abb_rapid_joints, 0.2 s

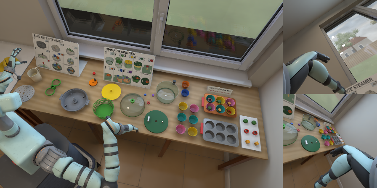R joints 19 83 11 126 105 -129 117, 421 -430 281, 0 -1 -100, 77 -64 0, 81, tips 13 -10 103, 18 89 104, 3 90 105. L joints -15 41 38 133 5 -26 71, 419 499 350, 94 14 -31, -27 -27 -93, 81, tips 13 10 103, 18 -89 104, 3 -90 105. Torso joints 227. Base. Camera 144 -679 1354, 44 27 -86, 57 -82 3
T_ROB_R: MoveAbsJ [19.1,82.5,10.8,125.7,104.6,-128.6,117.1], vmax, fine, tool0;
T_ROB_R: g_MoveTo 80.6;
T_ROB_R: Set_thumb [12.7,-10.5,103.3];
T_ROB_R: Set_index [17.8,89.1,104.2];
T_ROB_R: Set_middle [3.4,89.7,105.2];
T_ROB_L: MoveAbsJ [-15.3,41.4,37.8,132.6,5.3,-26.1,71.1], vmax, fine, tool0;
T_ROB_L: g_MoveTo 80.6;
T_ROB_L: Set_thumb [12.7,10.3,103.3];
T_ROB_L: Set_index [17.8,-89.1,104.2];
T_ROB_L: Set_middle [3.4,-89.6,105.2];
Set_torso [226.5];
Set_base [0.0,0.0,0.0];

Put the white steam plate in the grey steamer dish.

T_ROB_R: MoveAbsJ [19.0,82.7,11.1,125.7,104.9,-128.6,117.1], vmax, fine, tool0;
T_ROB_R: Set_thumb [12.6,-10.3,103.3];
T_ROB_R: Set_index [17.8,89.0,104.3];
T_ROB_R: Set_middle [3.4,89.6,105.3];
T_ROB_L: MoveAbsJ [-11.0,43.6,33.4,134.5,27.8,-48.3,64.2], vmax, fine, tool0;
T_ROB_L: Set_thumb [12.7,10.2,103.3];
T_ROB_L: Set_index [17.8,-89.0,104.3];
T_ROB_L: Set_middle [3.4,-89.4,105.3];
